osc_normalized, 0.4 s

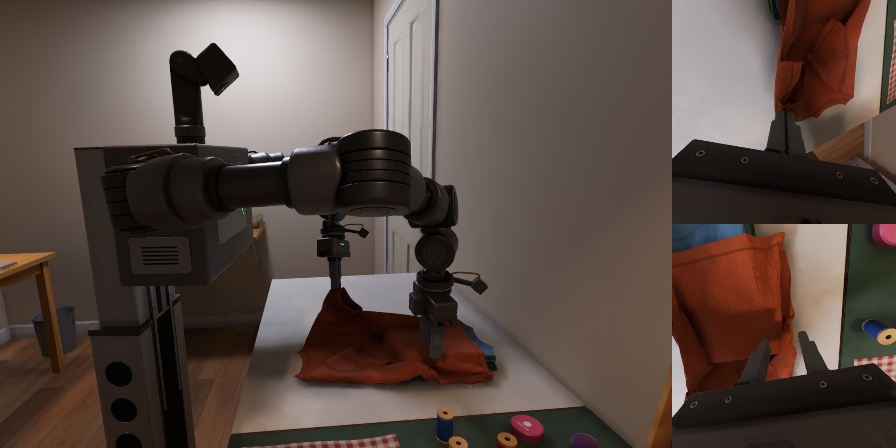R 565 -148 88, -1 9 -100, 18 -98 -10, 40. L 366 99 129, 4 -34 -94, -41 -86 29, 2. Base. Camera 403 -848 468, -3 98 -18, 100 3 -2

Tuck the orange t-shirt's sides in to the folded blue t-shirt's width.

[0.039, 0.025, 0.094, -0.012, -0.034, 0.260, 0.27, 0.000, 0.000, 0.000, 0.000, 0.000, 0.000, 1.00, 0.000, 0.000, 0.000]
